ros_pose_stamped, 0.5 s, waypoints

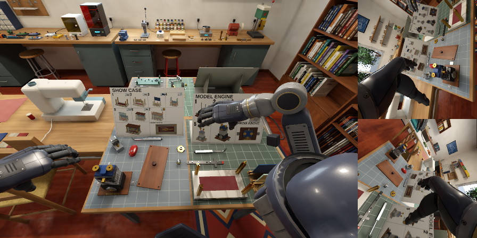R 384 -258 327, 36 -6 -93, 40 91 10, 96, tips 15 -12 123, 21 106 124, 4 106 125, -13 107 122, -28 104 102. L 384 262 325, 36 6 -93, -40 91 -10, 96, tips 15 12 123, 21 -106 124, 4 -106 125, -13 -107 122, -28 -104 102. Base. Head -20 47. Camera 114 -6 723, 64 -25 -73, -34 -94 1
right_pose: {position: {x: 0.3838, y: -0.2577, z: 0.3273}, orientation: {x: 0.212, y: 0.959, z: 0.009, w: 0.186}}
right_gripper: {position: 0.0960}
right_thumb: {thumb_x: 0.0149, thumb_y: -0.0120, thumb_z: 0.1231}
right_index: {index_x: 0.0211, index_y: 0.1057, index_z: 0.1242}
right_middle: {middle_x: 0.0040, middle_y: 0.1063, middle_z: 0.1253}
right_ring: {ring_x: -0.0125, ring_y: 0.1067, ring_z: 0.1216}
right_little: {little_x: -0.0281, little_y: 0.1044, little_z: 0.1022}
left_pose: {position: {x: 0.3839, y: 0.2619, z: 0.3254}, orientation: {x: -0.211, y: 0.959, z: -0.012, w: 0.187}}
left_gripper: {position: 0.0960}
left_thumb: {thumb_x: 0.0150, thumb_y: 0.0120, thumb_z: 0.1231}
left_index: {index_x: 0.0211, index_y: -0.1057, index_z: 0.1242}
left_middle: {middle_x: 0.0040, middle_y: -0.1062, middle_z: 0.1253}
left_ring: {ring_x: -0.0125, ring_y: -0.1069, ring_z: 0.1215}
left_little: {little_x: -0.0281, little_y: -0.1044, little_z: 0.1022}
base: {forward: 0.0000, left: 0.0000, turn_left: 0.000}
head: {pan: -0.351, tilt: 0.815}

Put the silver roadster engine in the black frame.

right_pose: {position: {x: 0.3760, y: -0.2623, z: 0.3283}, orientation: {x: 0.212, y: 0.959, z: 0.009, w: 0.187}}
left_pose: {position: {x: 0.3764, y: 0.2578, z: 0.3286}, orientation: {x: -0.211, y: 0.960, z: -0.011, w: 0.184}}
left_thumb: {thumb_x: 0.0150, thumb_y: 0.0119, thumb_z: 0.1231}
base: {forward: 0.0421, left: 0.0947, turn_left: 0.047}
